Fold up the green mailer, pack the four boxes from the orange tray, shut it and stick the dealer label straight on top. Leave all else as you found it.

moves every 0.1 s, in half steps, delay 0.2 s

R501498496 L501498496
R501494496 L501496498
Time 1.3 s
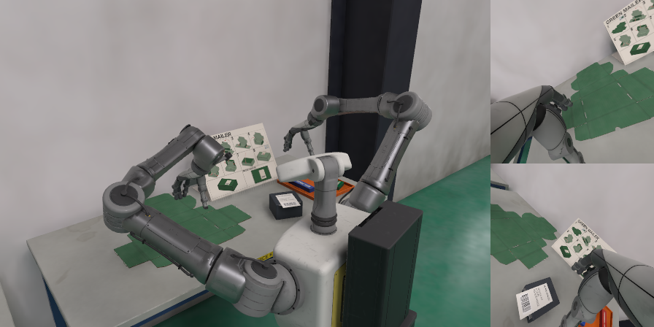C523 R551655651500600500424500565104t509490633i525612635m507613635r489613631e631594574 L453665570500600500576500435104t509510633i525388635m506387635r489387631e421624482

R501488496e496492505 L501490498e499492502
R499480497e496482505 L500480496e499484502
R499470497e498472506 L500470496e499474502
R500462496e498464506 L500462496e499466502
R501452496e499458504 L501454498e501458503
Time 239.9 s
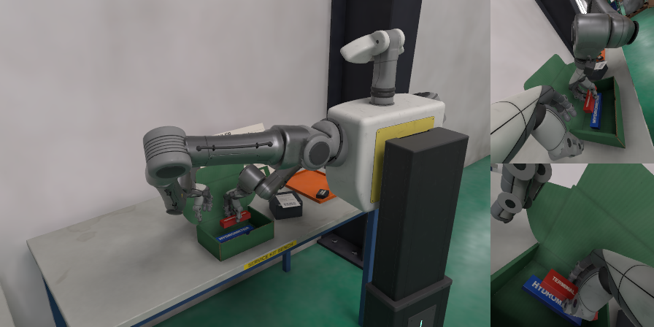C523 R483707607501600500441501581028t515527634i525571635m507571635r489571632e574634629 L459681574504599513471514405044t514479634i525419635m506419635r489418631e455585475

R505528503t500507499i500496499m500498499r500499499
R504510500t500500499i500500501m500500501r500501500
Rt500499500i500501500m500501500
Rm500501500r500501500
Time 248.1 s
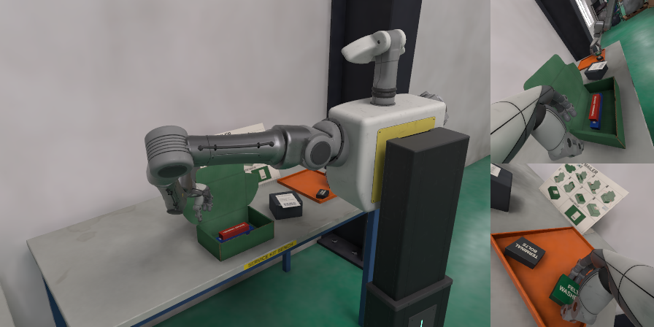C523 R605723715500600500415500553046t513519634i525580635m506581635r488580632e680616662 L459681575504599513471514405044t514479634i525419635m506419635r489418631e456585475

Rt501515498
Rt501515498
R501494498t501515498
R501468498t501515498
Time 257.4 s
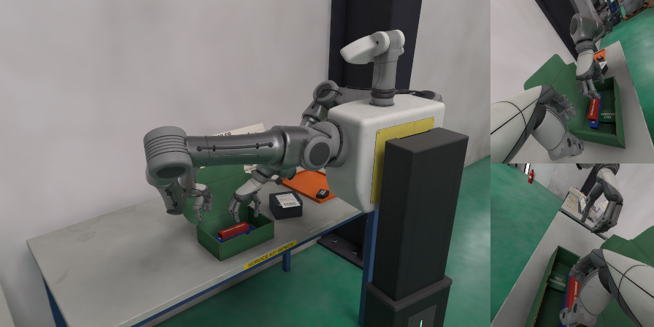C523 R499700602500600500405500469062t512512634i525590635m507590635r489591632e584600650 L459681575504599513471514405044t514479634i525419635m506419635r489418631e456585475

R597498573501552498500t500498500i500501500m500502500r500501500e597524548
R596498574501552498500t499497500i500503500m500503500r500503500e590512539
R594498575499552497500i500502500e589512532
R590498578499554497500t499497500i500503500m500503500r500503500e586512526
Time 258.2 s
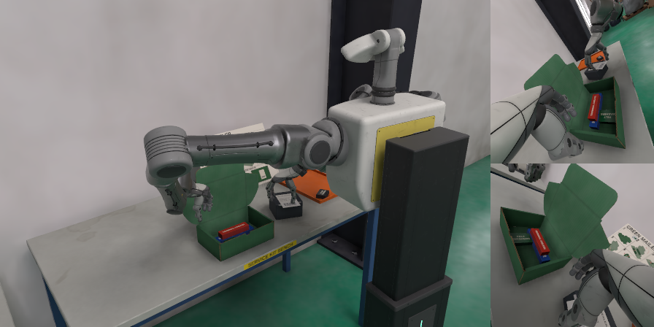C523 R535698632499600500410500543073t511507634i525595636m507596635r489596632e623609668 L459681575504599513471514405044t514479634i525419635m506419635r489418631e455585475

R561496572501554498500e543502505
R560496571501554498500e541502504
R560498571501554498500e538502502
R560500571501554498500e531502501
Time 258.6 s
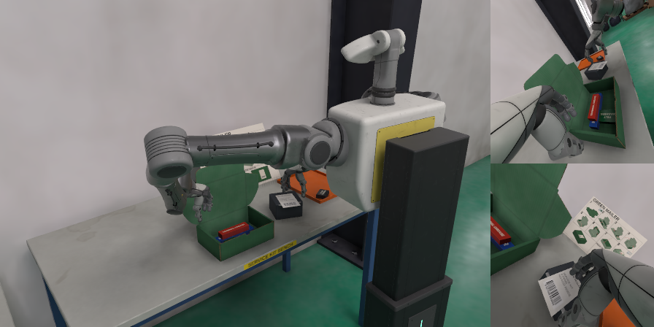C523 R547698647499600499432500573074t511506634i525596636m507596635r489597632e635609670 L459681575504599513471514405044t514479634i525419635m506419635r489418631e455585475

R561502572501554498500e530502500
R561510572501554498500e530504500
R560516571501552498500e526510498
R560524571501554498500e522520496
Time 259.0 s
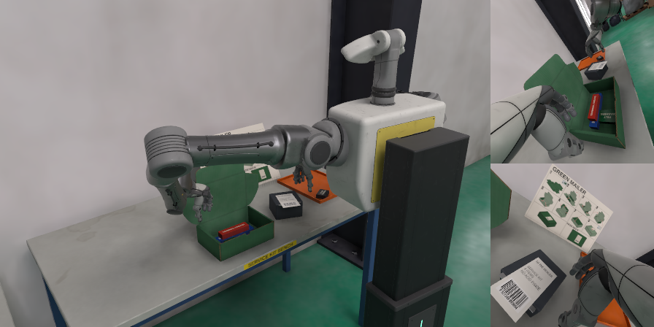C523 R559697661499600499463500593074t511506634i525596636m507596635r489597632e643609670 L459681575504599513471514405044t514479634i525419635m506419635r489418631e455585475

R559530572503554499500e518520496
R561536572503554499500e514520496
R561540572501554498500
R561546572500552500500
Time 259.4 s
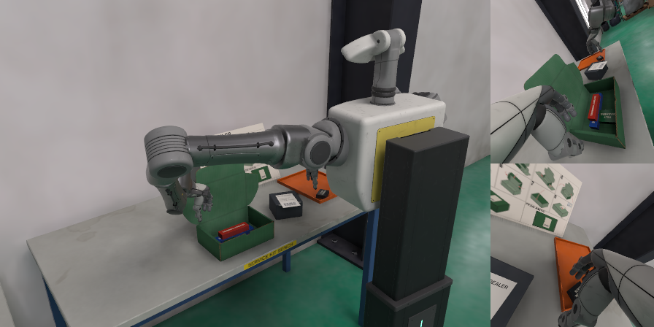C523 R571702676500600500500500600074t511506634i525596636m507596635r489597632e649612670 L459681575504599513471514405044t514479634i525419635m506419635r489418631e455585475

R557546567500550500500
R539530541503532499500
hold
R502498501
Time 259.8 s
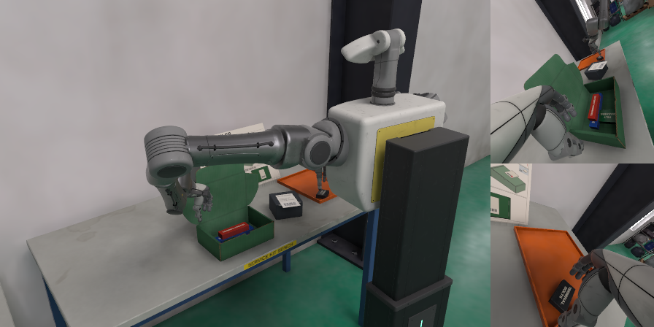C523 R583711690500600499537501593074t511506634i525596636m507596635r489597632e652618668 L459681575504599513471514405044t514479634i525419635m506419635r489418631e455585475

R501498498500500500500
hold
hold
R503528499e486516497
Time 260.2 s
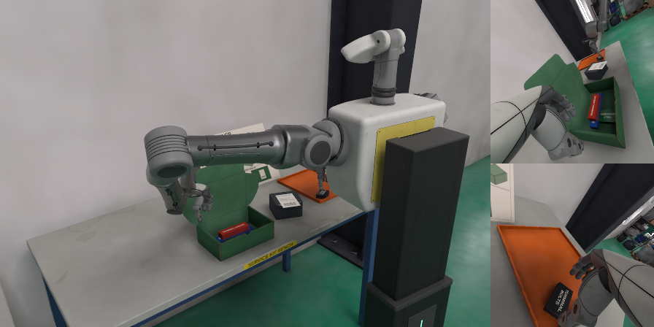C523 R585712692500600500542500591074t511506634i525596636m507596635r489597632e652619668 L459681575504599513471514405044t514479634i525419635m506419635r489418631e455585475

R501554498e479530493
R501558498500502500500
R503542499
R503522499
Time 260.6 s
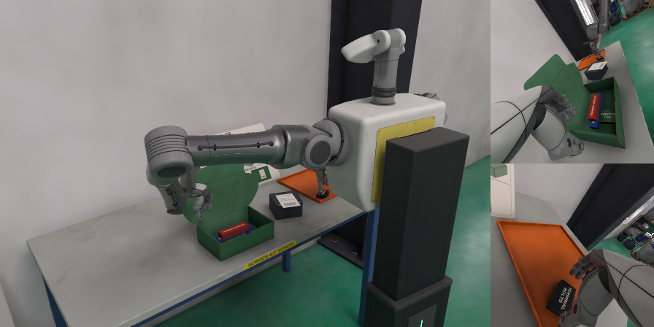C523 R585718692500600500542500591074t511506634i525596636m507596635r489597632e650622667 L459681575504599513471514405044t514479634i525419635m506419635r489418631e455585475

hold
hold
Ri500499500m500498501r500499500
Rt501503500i500495500m500495501r500496500
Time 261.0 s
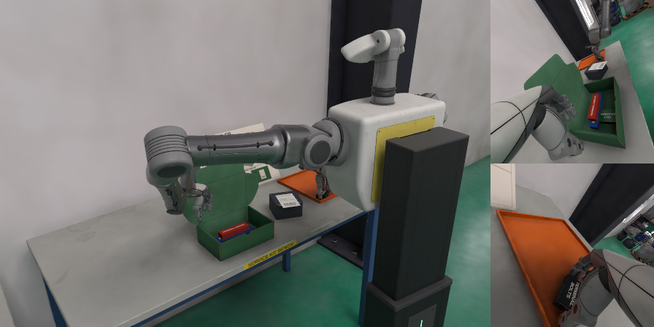C523 R585724692500600500543500590074t511506634i525596636m507596635r489597632e649626666 L459681575504599513471514405044t514479634i525419635m506419635r489418631e455585475

Rm500495500
Rt501503500i500495500m500495500r500495500
Rt501504500i500495500m500495500r500495500
Ri500495500m500495500r500495500
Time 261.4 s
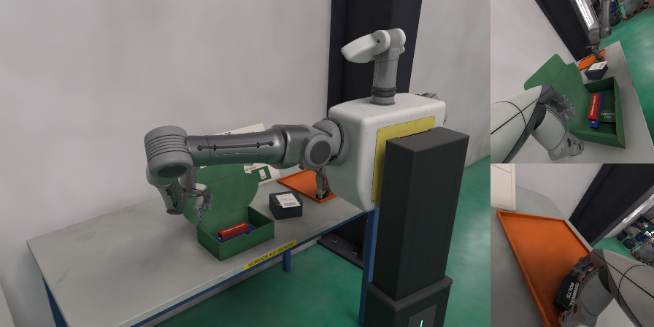C523 R585723692500600500543500590068t512508634i525593635m507592636r489594632e649626666 L459681575504599513471514405044t514479634i525419635m506419635r489418631e455585475

Rt501504500i500495500m500495500r500495500
Rt501504500i500495500m500494500r500495500
Rt500502500i500499500m500499500r500494500
Rt500508499i500497499m500499499
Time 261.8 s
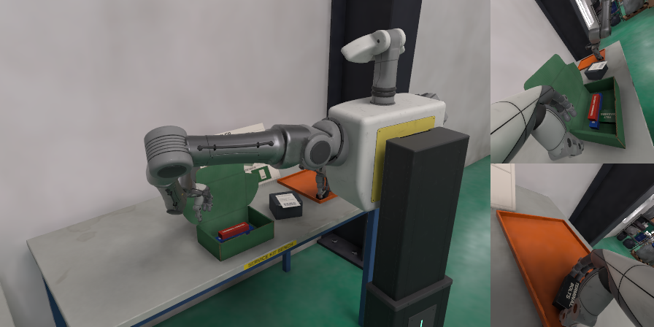C523 R585723692500600500543500590060t512511634i525587636m507587636r489588632e649626666 L459681575504599513471514405044t514479634i525419635m506419635r489418631e455585475

Rt501514499i500495499m500498499r500498500
Rt501516499i500493500m500496499
Rt501516498i500492499m500494499r500498499
Rt501516498i499491499
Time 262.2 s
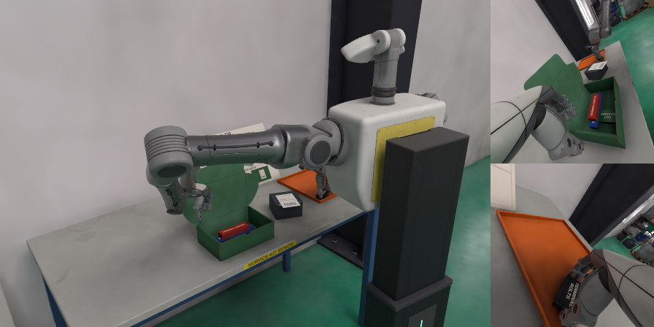C523 R585723692500600500543500590058t512512634i525586635m507586635r489586632e649626666 L459681575504599513471514405044t514479634i525419635m506419635r489418631e455585475

Rt501516498
Rt501516498
Rt501516498
Rt501516498
Rt501516499
Rt501516499
R501498498t501516499
Rt501516498
Rt501516498
Rt501516498
Rt501516498
R503482499t501516499
R503452499t500516499
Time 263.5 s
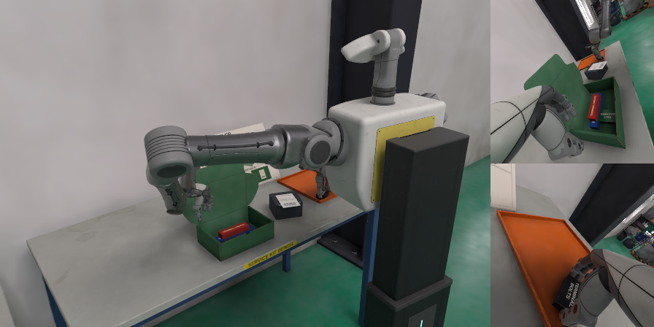C523 R584724692500600500543500590057t512512634i525586635m507586635r489585631e649626666 L459681575504599513471514405044t514479634i525419635m506419635r489418631e455585475

R501434498500492500500t500516499e514456512
R498438495500480500500t500516498e517454511
R491448486500468500500t500516498e520458509
R481454472500458500500t500516498e517464507
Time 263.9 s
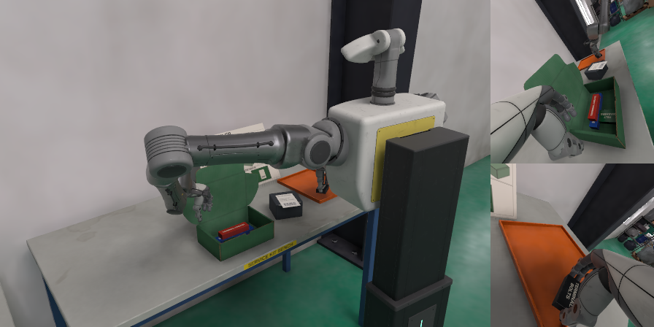C523 R584714692500600500539500592058t512512634i525586635m507586635r489585631e651621667 L459681575504599513471514405044t514479634i525419635m506419635r489418631e455585475

R468458458500450500500t500516498e508466506
R459460446500448500500t500516498e502470505
R450464437497448501500t500516498e491478504
R443466429497448501500t500516498e482484504
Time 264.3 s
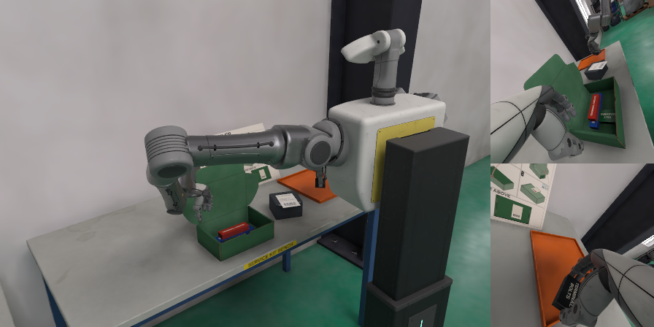C523 R579705686500600501509499600057t512512634i525586635m507586635r489585631e654613669 L459681575504599513471514405044t514479634i525419635m506419635r489418631e456585475

R440472425499448502500t500516499e470484505
R440476422499448502500t500516499
R442482426500448500500t500516499
R443486429500448500500t500516498
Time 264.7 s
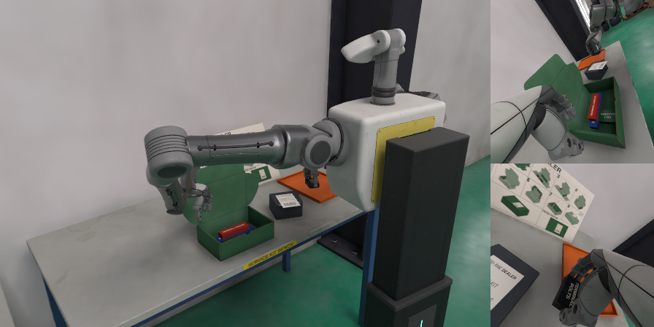C523 R567699671500600501473499596058t512512634i524586635m507586635r489585631e651609670 L459681575504599513471514405044t514479634i525419635m506419635r489418631e455585475

R447492433497448501500t500516498e465490502
R453498436497448501500t500516498e470490502
R456500442499448502500t500516498e470494500
R456502442499448502500t500516498e469498499
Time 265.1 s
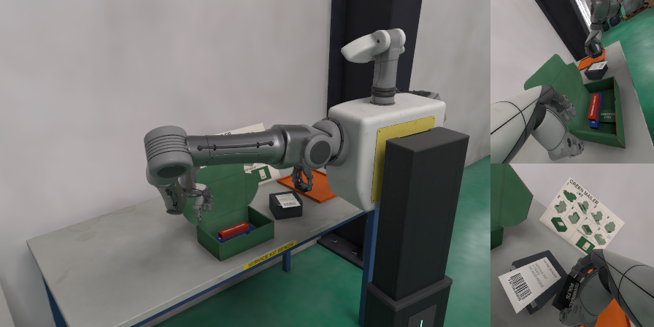C523 R555697657501600501440500580057t512512634i524586635m507586635r489585631e644608670 L459681575504599513471514405044t514479634i525419635m506419635r489418631e455585475

R456504442497448501500t500516498e462496498
R454502441497448501500t500516498e462494498
R452502440499448502500t500516498e454494496
R451500440499448502500t500516499e446490494
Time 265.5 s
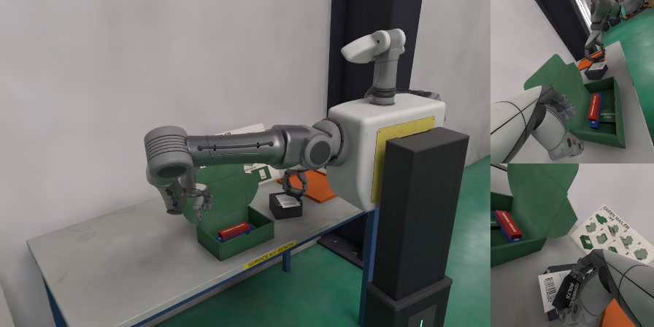C523 R546698645501600501415500552057t512512634i524586635m507586635r489585631e637606670 L459681575504599513471514405044t514479634i525419635m506419635r489418631e455585475

R445500437499448502500t500516499e438488492
R439498436498450499500t500516499e427482488
R433498435498450499500t500516498e416480482
R429496434499448502500t500516498e409474476
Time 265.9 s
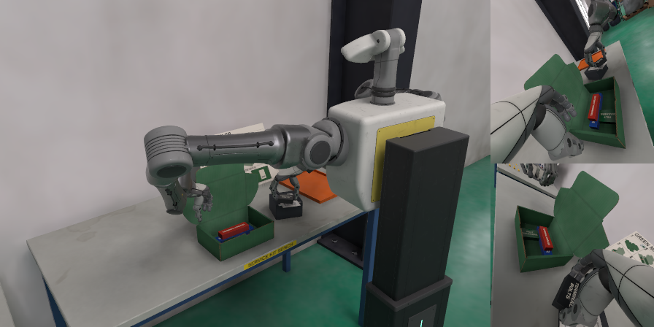C523 R535699633500600501402500518058t512512634i524586635m507586635r489585631e627604669 L459681575504599513471514405044t514479634i525419635m506419635r489418631e455585475

R426496435499448502500t500516498
R426498435499448502500t500516498
R428496439499448502500t500516498
R434496442499448502500t500516498
